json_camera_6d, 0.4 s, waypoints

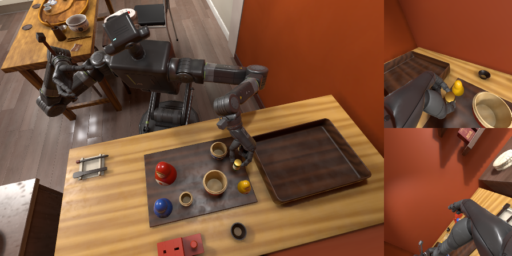R -386 -166 659, 94 21 -26, -31 84 -45, 96, tips 15 -12 123, 21 106 124, 4 106 125, -13 107 122, -28 104 102. L 175 128 725, -18 85 49, -90 -34 27, 11, tips 15 -28 124, 16 -65 125, 6 -43 64, -10 -41 57, -22 -41 51. Base. Camera 795, -5 -53 -85
{"right": {"position": [-0.386, -0.166, 0.659], "rotation": [-0.127, -0.503, -0.855, -0.314, 0.838, -0.446], "gripper": 0.096, "thumb": [0.015, -0.012, 0.123], "index": [0.021, 0.106, 0.124], "middle": [0.004, 0.106, 0.125], "ring": [-0.013, 0.107, 0.122], "little": [-0.028, 0.104, 0.102]}, "left": {"position": [0.175, 0.128, 0.725], "rotation": [-0.397, 0.395, -0.829, -0.901, -0.340, 0.270], "gripper": 0.011, "thumb": [0.015, -0.028, 0.124], "index": [0.016, -0.065, 0.125], "middle": [0.006, -0.043, 0.064], "ring": [-0.010, -0.041, 0.057], "little": [-0.022, -0.041, 0.051]}, "base": [0.000, 0.000, 0.000]}

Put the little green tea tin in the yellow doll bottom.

{"right": {"position": [-0.386, -0.166, 0.659], "rotation": [-0.127, -0.502, -0.855, -0.314, 0.838, -0.445], "gripper": 0.096, "thumb": [0.015, -0.012, 0.123], "index": [0.021, 0.106, 0.124], "middle": [0.004, 0.106, 0.125], "ring": [-0.013, 0.107, 0.122], "little": [-0.028, 0.104, 0.102]}, "left": {"position": [0.102, 0.138, 0.663], "rotation": [-0.401, 0.395, -0.827, -0.900, -0.336, 0.277], "gripper": 0.000, "thumb": [0.016, -0.042, 0.121], "index": [0.018, -0.052, 0.121], "middle": [0.006, -0.044, 0.063], "ring": [-0.010, -0.044, 0.056], "little": [-0.022, -0.042, 0.051]}, "base": [0.000, 0.000, 0.000]}
